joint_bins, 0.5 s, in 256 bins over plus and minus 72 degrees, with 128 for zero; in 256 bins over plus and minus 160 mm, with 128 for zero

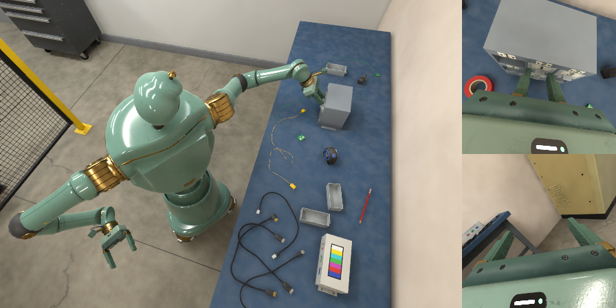R joints -27 80 -56 121 -60 -108 18, 258 -394 788, 100 -2 -7, -4 -93 -36, 110. L joints -41 40 83 98 -132 80 -31, 217 759 919, 56 40 -73, 59 -81 0, 32. Torso joints 237. Base. Camera 668 -60 1832, -44 26 -86, 58 81 -6

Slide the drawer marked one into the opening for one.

128 128 128 128 128 128 128 255 127 127 129 129 128 128 128 0 128 128 128 128
